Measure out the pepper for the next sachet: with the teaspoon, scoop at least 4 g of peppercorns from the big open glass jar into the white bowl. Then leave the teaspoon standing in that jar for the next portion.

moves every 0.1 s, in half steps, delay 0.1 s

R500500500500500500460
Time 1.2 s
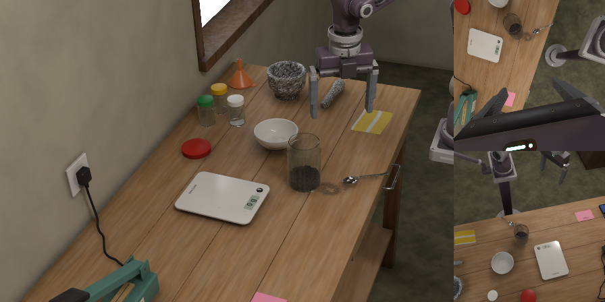C535 R546709572498600502599502511110e606631587

R500504502500506500460
R501508508500518500460
R500518520500542498500
R502530533500566498500
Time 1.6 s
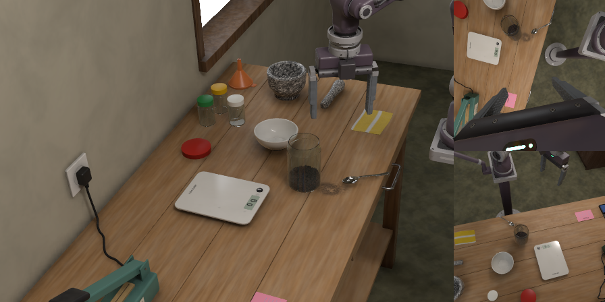C535 R546711574498600502600502498095e606631587

R503544543500582498460
R503554553500588498460
R502558559500588498460
R501558561502588498460
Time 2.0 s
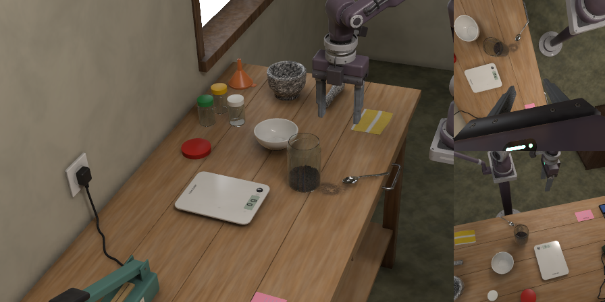C535 R546721584501600502582500443070e603632588

R504558560502590498460
R506558560504588499477
R510558559504588499500
R512558557504588499500
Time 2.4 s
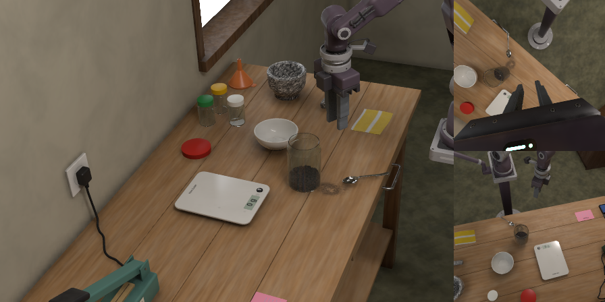C535 R547733596504600502535501406030e597633588

R517556556506588499500
R521556556506588499500
R525556555506588499500e459518489
R527556554506590499500
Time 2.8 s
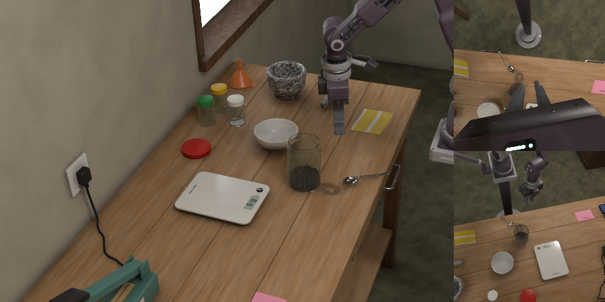C535 R551744607506600502475504403026e590637587

R532554550508588499500
R536554551508588499500
R540554550508588499500
R542554550511588498500
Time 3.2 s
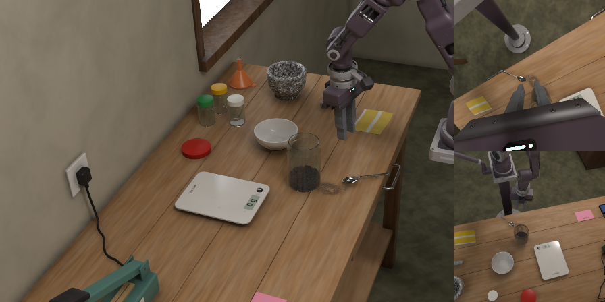C535 R558755617508600503424508435026e581642587

R544554548511588498500
R544554548510588500500
R545554546510588500500
R545554546510586500500
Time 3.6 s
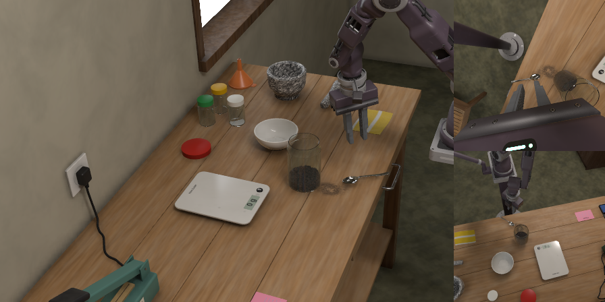C535 R566766626511599503401511492026e570649591

R541554542512586500500
R538556535512588500500
R532560526513588498500
R525562519513586498500
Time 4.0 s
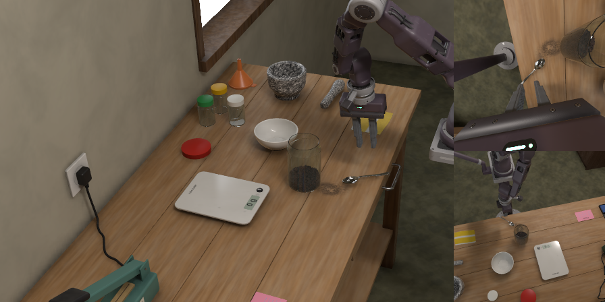C535 R574778634513599504414510550026e560659600

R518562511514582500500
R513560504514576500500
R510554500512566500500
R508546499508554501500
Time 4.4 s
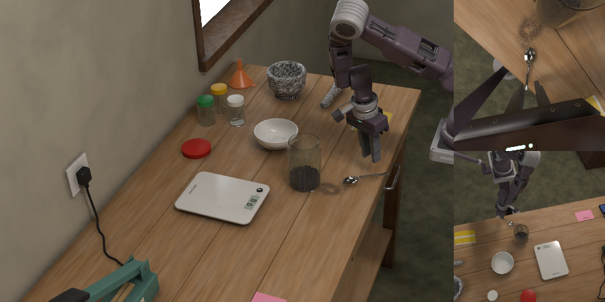C535 R577790635516599505452503588026e552671605

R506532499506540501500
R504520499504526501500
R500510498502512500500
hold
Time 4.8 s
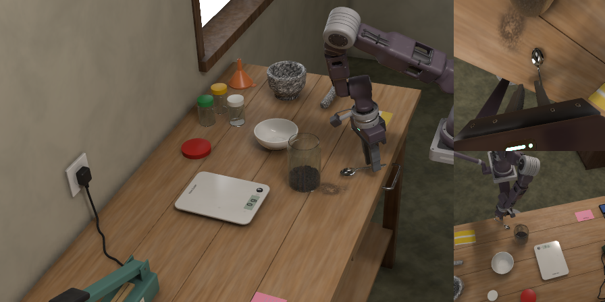C535 R578795635517598505471500596026e550676607

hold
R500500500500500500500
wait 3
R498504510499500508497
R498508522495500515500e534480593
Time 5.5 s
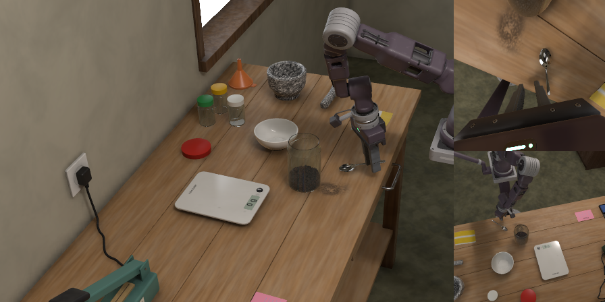C535 R578795635515599505471500596026e551675609

R500510536492500525500e568474654
R500512547490502533500
R499514553490502535500
R498516548492500531500
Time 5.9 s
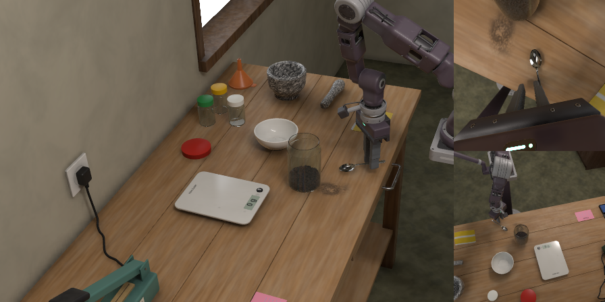C535 R578798644496600499472500596023e564672638

R498518532496500522500
R499520516498500512500
R499520506
R500520502
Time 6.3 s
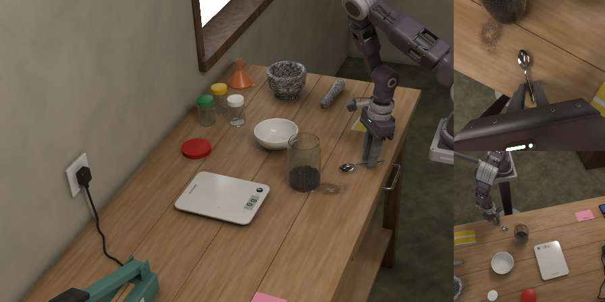C535 R578802648486599496472500596023e567678646

R500516500
R500512498
R500512498500500500477
hold
hold
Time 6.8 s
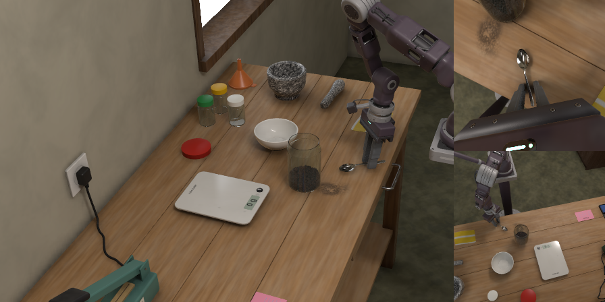C535 R577802648486599496472500596023e567679646

hold
hold
hold
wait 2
R497500506500498500500
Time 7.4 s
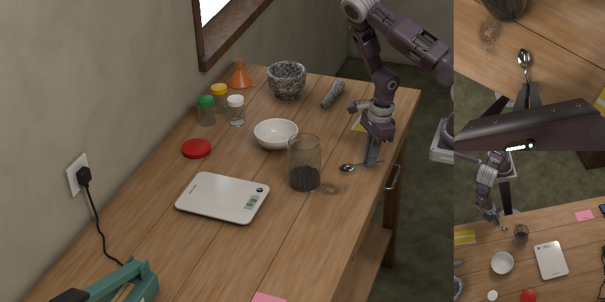C535 R578802648486599496472500596006e567679646

R492488509500494500500
R482482519500484500500
R472482534500474500500
R463490548500464500500
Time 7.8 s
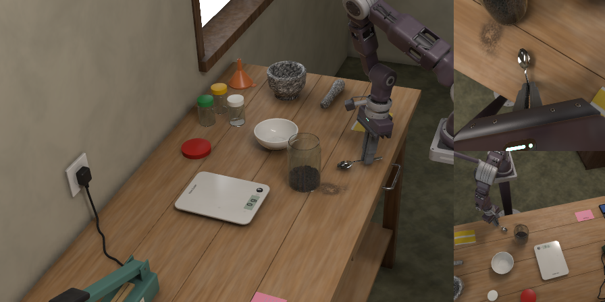C535 R575800651487599495463500593006e568676645

R460498552502460500500
R466506543502468500500
R477514528502478500500
R485514516502488500500
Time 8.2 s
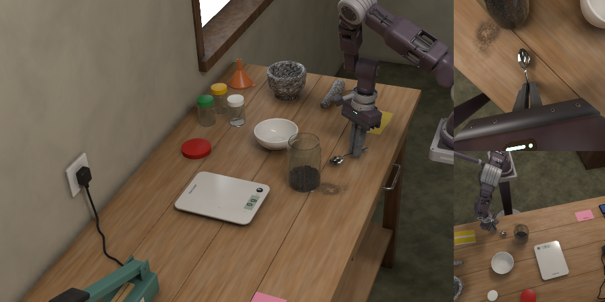C535 R568801660488599492443500582006e564679643

R493512507502494500516
R497506504
hold
hold
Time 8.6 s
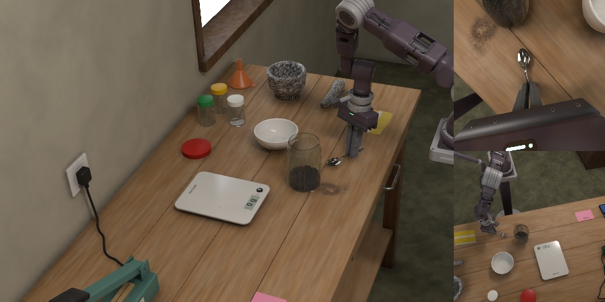C535 R567802661488599492441499581014e563681643

hold
hold
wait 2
R500494500492500509500
R500488500487500518500
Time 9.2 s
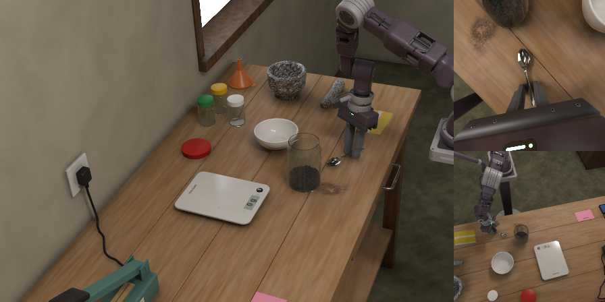C535 R567802661487599491441499581022e564681644

R500488500481500527500
R498492500478500531500
R500496500476500534500
R502496502474500534500
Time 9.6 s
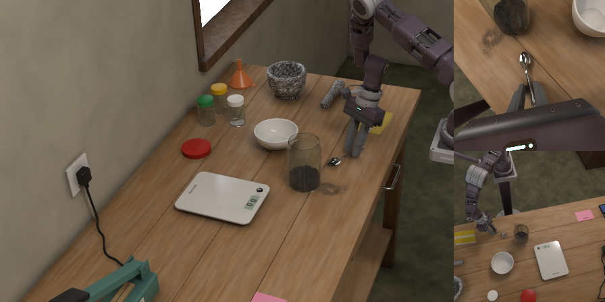C535 R567800661468592478441499581022e577682657

R502496500473500536500
R502496500475500536500
R502498500476500534500
R502500500476500534500
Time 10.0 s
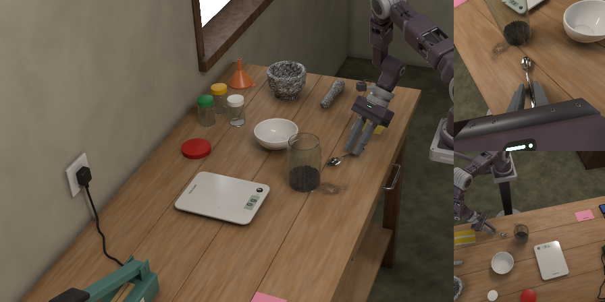C535 R567800661448577462441500581022e591691669

R500502502478500531500
R502504502483500525500
R500504500489500514500
R500504500
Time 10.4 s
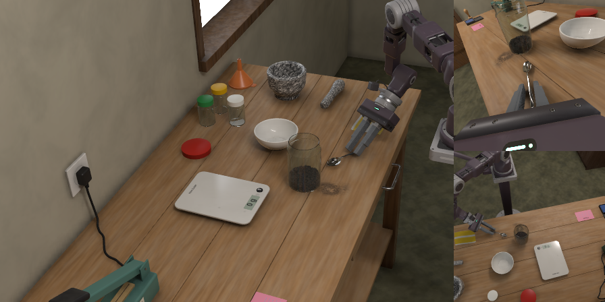C535 R568800661436562454441500581022e600701675

R500504500
hold
R500502500
R500502500500500498478
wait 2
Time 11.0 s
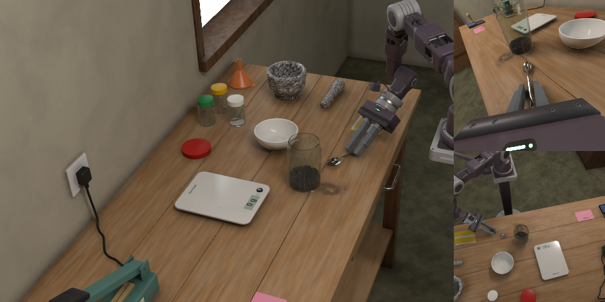C535 R568800661436561453441500581022e600702675

hold
R500502498500500500500
hold
hold
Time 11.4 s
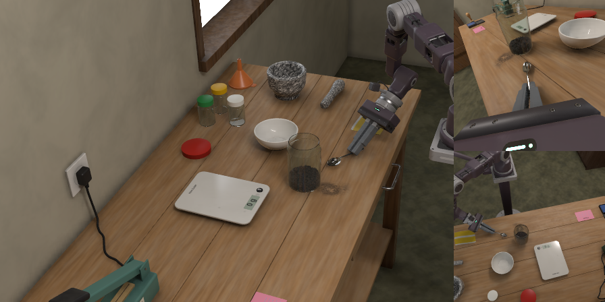C535 R568800661436561454441500581006e601702675

hold
R500502498500500498510
hold
hold
hold
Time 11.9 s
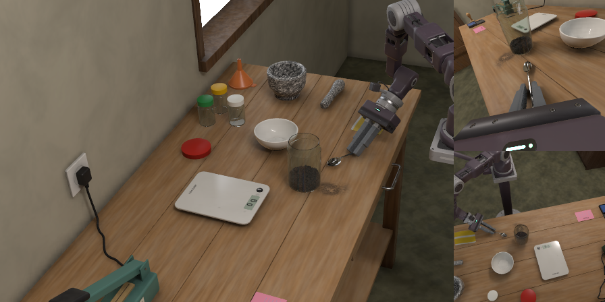C535 R568800661436561454441500581016e601701675

R498494502500500500510
R498478502
R500464500
R500460500
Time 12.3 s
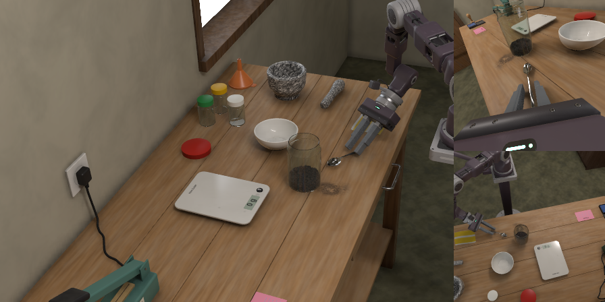C535 R568797661436561454441500581026e600698675

R500468500
hold
R500496500
hold
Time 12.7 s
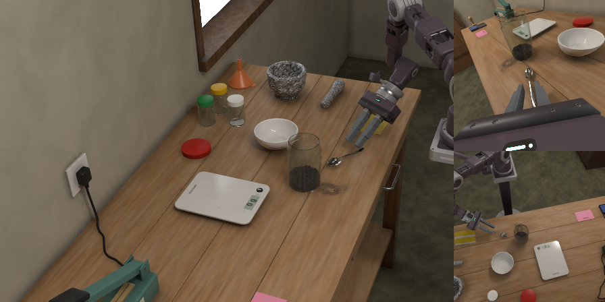C535 R568793661436561454441500581026e600694674

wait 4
R500514500
R500528500502500500500
R500536500
R502534500
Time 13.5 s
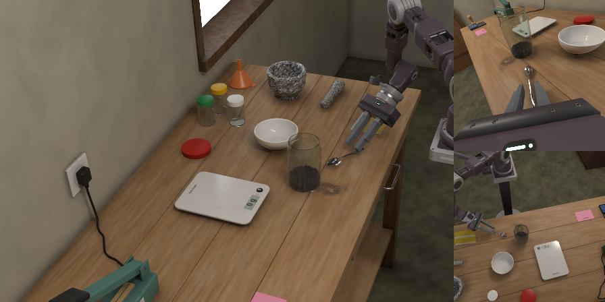C535 R568797661436562454441499581026e601698675

R502526500
R500516500
hold
R500502500500498500474
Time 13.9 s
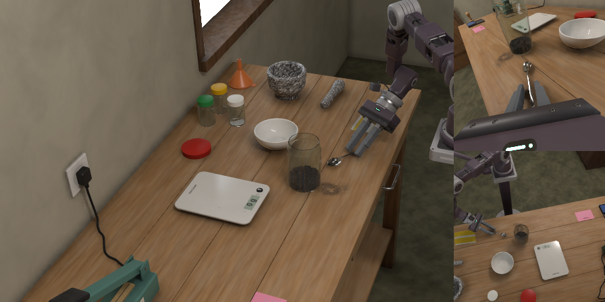C535 R568800661436561454441499581026e601701675

hold
hold
hold
hold
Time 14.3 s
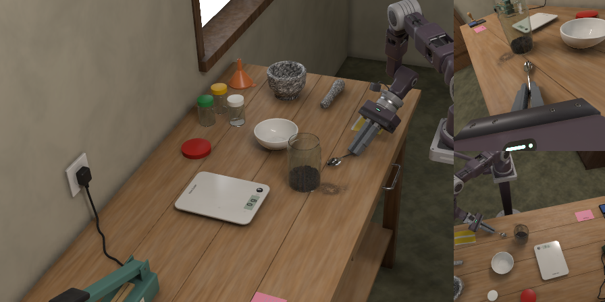C535 R568800661436561454441499581006e601701675

hold
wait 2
R498502500500502500510
hold
hold
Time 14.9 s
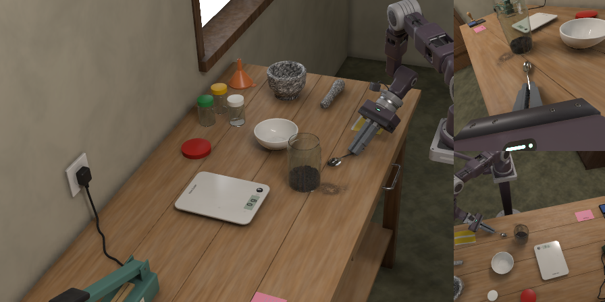C535 R568800661436561454441500581006e601701675

hold
hold
hold
R500494498500498498510
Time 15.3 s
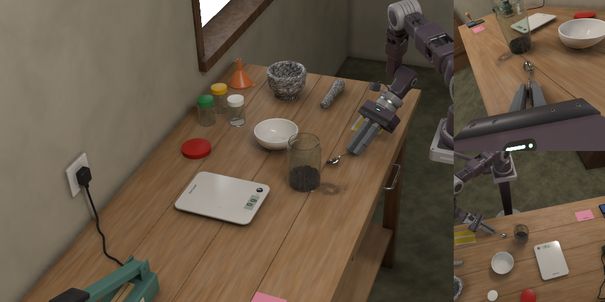C535 R568800661436561454441499581016e601701675

R500480498
R500466498
R500460498
R500466500
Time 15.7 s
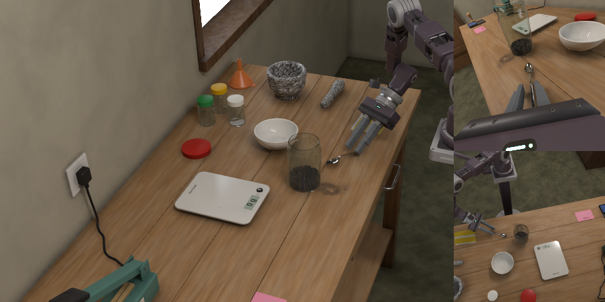C535 R568796661437562454441500581026e600696674

hold
hold
hold
hold
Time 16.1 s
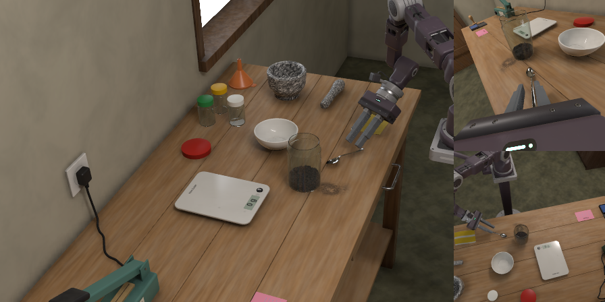C535 R568793661437562453441500581026e600694674

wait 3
R496506499494500497494
R494514499487500492500
R492524497476502484500
R490528496471502481500
